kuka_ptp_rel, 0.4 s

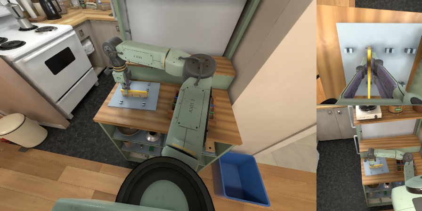R joints 20 103 -90 92 -77 90 -17, 708 246 52, 0 0 -100, 100 -1 0, 5. Torso joints 619. Camera 233 8 514, 64 7 -77, 11 -99 0

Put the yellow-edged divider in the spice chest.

PTP_REL {A1 -0.18, A2 2.48, A3 2.44, A4 -1.65, A5 2.50, A6 2.68, A7 -0.74}
GRIP(0.0)
